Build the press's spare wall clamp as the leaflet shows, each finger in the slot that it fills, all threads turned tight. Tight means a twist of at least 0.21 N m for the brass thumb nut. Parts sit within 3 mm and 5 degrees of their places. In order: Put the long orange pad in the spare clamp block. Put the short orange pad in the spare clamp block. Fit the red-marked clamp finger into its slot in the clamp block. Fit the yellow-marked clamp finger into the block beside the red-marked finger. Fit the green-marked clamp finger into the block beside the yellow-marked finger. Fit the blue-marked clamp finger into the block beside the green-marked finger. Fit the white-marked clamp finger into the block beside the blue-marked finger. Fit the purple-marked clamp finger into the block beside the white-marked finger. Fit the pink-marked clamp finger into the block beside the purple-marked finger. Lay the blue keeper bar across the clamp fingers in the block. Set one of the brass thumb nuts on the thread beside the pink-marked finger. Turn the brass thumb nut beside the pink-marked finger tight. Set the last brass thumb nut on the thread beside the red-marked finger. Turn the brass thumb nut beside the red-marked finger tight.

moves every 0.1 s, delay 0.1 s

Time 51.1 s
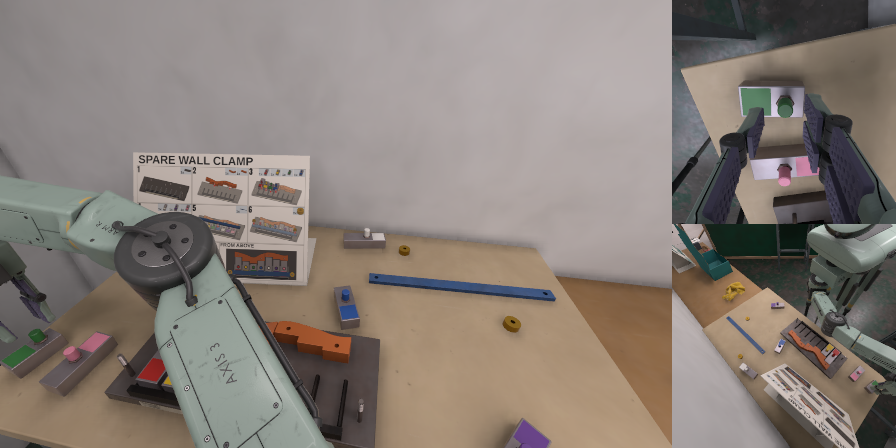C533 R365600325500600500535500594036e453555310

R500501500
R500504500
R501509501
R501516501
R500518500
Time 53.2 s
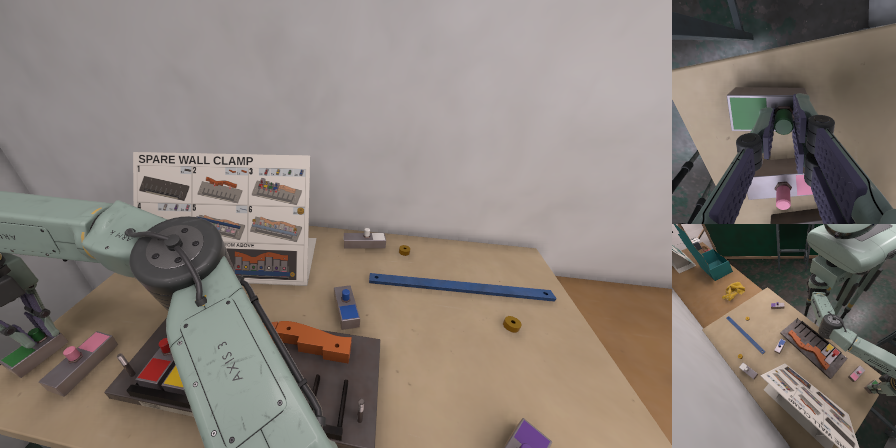C533 R367605325500600501535499594016e456555312

R536451495499497500500
R547454493500497500500
R555465492500497500500
R559477491499496500500
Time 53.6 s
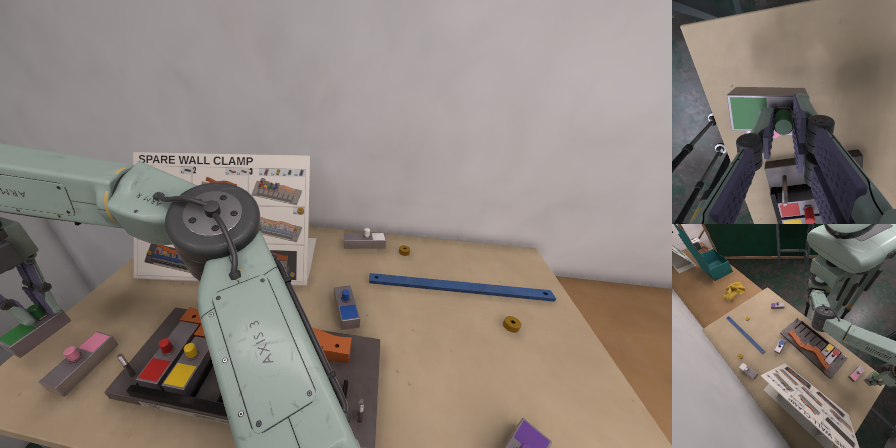C533 R386585322500600501531499595016e474544317

R559489492499496499500
R558495492499496499500
R559498491499496499500e558501508
R560498491498496500500e558504505
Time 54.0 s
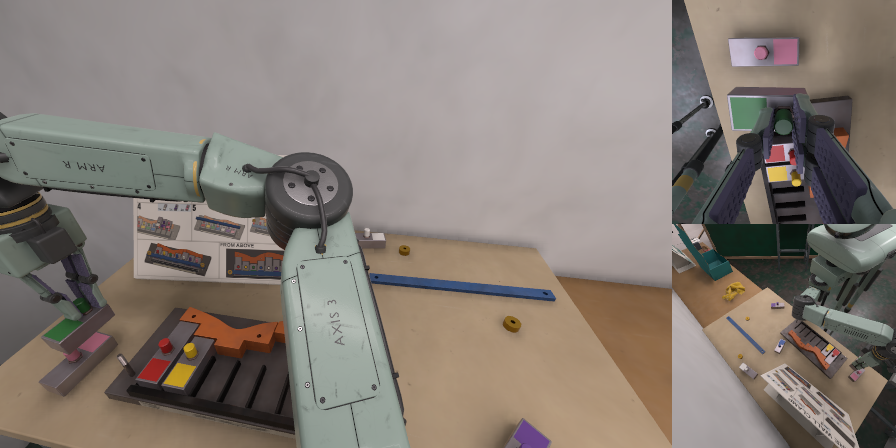C533 R408583319500600502526499597016e500541321

R559498492498496500500
R559498492499496499500
R558498491499497499500
R554501492499497499500
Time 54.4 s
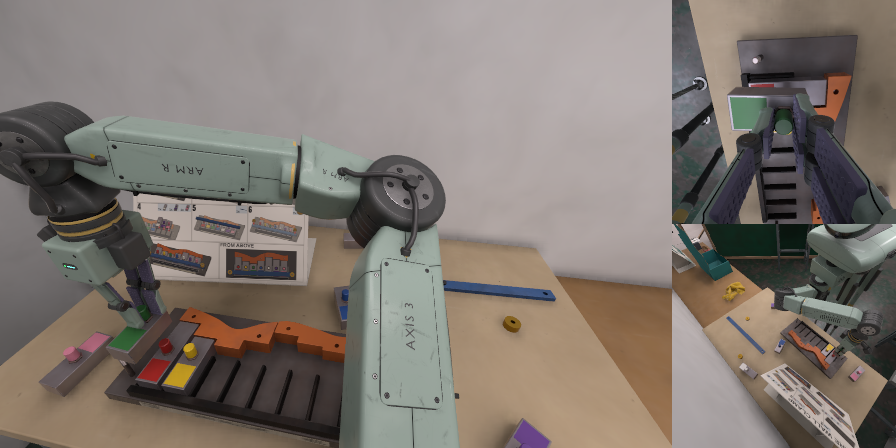C533 R434583316500600501520499598016e525543320

R544508493499497500500
R532516495499498500500
R517523498
R507525499
